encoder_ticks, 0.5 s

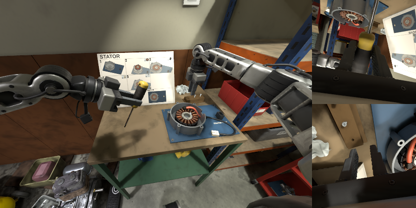R joints 83 44 -75 65 -99 98 -65, 552 -337 94, -1 0 -100, -100 10 1, 24. L joints 90 44 -86 118 -86 37 -3, 421 -24 194, 21 -81 -55, 97 25 0, 30. Torso joints 377. Base. Head -14 40. Camera 122 -21 419, 74 -19 -65, -25 -97 0
2997,2547,1193,2783,925,3157,1310,24,3068,2549,1072,3388,1069,2468,2013,30,377,0,0,2048,1885,2505

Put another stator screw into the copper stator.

3014,2515,1164,2628,924,3127,495,24,3068,2549,1072,3388,1069,2468,2012,20,377,0,0,2048,1886,2505
